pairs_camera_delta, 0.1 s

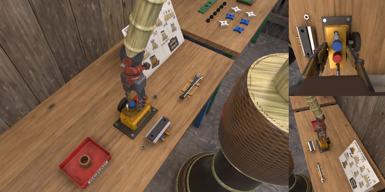R -41 29 942, 1 61 79, -80 -47 37, 54. Camera 902, 0 -60 -80

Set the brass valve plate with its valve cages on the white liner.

position x=+0 y=+0 z=+0 rotation rx=+0.0 ry=-0.1 rz=+0.0 grip=+13
